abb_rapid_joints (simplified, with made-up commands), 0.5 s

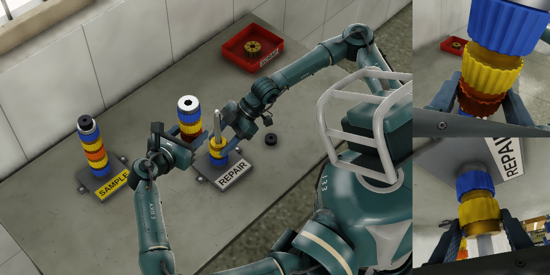R joints 96 40 -100 110 -91 37 5, 481 -3 99, 28 66 -70, -92 40 0, 54. L joints 119 59 -112 102 -8 46 -73, 469 108 283, 10 -96 -27, -99 -11 1, 55. Torso joints 242. Base. Camera -141 746 1375, 41 -46 -79, -78 -62 -4
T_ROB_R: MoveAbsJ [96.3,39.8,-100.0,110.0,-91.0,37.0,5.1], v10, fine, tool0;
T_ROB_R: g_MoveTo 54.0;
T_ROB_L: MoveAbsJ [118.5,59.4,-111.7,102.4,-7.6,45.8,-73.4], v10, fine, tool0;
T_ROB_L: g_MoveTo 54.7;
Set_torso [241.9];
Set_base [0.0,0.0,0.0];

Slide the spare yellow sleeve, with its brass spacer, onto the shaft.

T_ROB_R: MoveAbsJ [96.3,39.8,-100.1,110.2,-91.2,37.0,5.3], v10, fine, tool0;
T_ROB_R: g_MoveTo 72.0;
T_ROB_L: MoveAbsJ [118.7,59.5,-111.6,102.5,-7.5,45.8,-73.3], v10, fine, tool0;
T_ROB_L: g_MoveTo 45.0;
Set_base [-0.1,-0.1,0.0];
